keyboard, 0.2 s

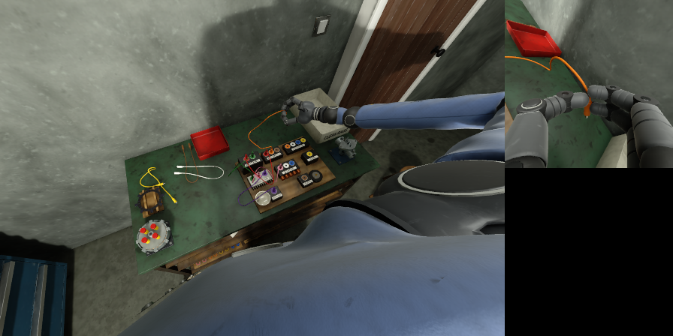R 159 711 795, -74 39 55, 31 -53 79, 0, tips 0 -11 159, 15 7 159, -15 12 160. Base. Head -24 58. Camera 1743, 0 85 53, 100 0 0

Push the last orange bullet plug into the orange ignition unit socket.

> d13 r5 s44 k6 e3 j10
